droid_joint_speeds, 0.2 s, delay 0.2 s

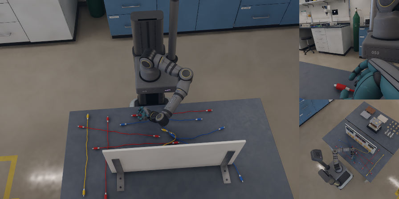R joints -63 93 -80 100 38 91 163, 364 -91 45, 0 -74 -68, -100 -1 0, 14, tips 14 21 90, 14 58 91, 5 37 63. Torso joints 573. Base. Camera 1232 -1 1574, -54 -1 -84, 4 100 -3

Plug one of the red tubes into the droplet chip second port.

[0.00, 0.00, 0.01, 0.00, 0.00, -0.01, 0.00, 0.83, 0.000, 0.000, 0.000, 0.000, 0.000, 0.000, 0.000, 0.000, 0.000, -0.002, 0.000, 0.000, 0.00]
